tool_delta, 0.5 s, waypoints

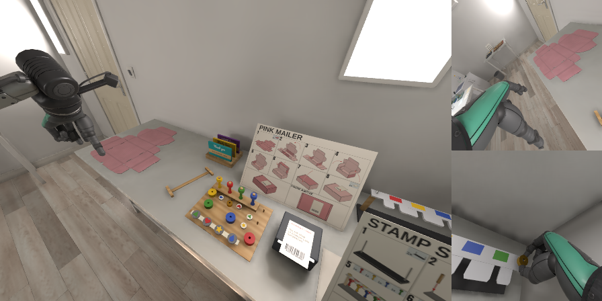R 772 439 219, 0 100 1, 72 -1 69, 8, tips 14 30 124, 16 63 125, 7 44 71, -10 40 62, -21 39 56. L -388 241 367, 0 100 1, 84 1 -55, 96, tips 15 12 123, 24 -106 124, 6 -107 125, -10 -40 66, -21 -39 59. Base. Head 9 31. Camera 569, -1 58 81, 100 1 0

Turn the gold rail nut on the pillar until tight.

R501501501500500589492t504516495i502487496m500500494r500500496l500501496 L500500500t501500500i500500500m499500500r500500500l500500500 B500500500 E500500
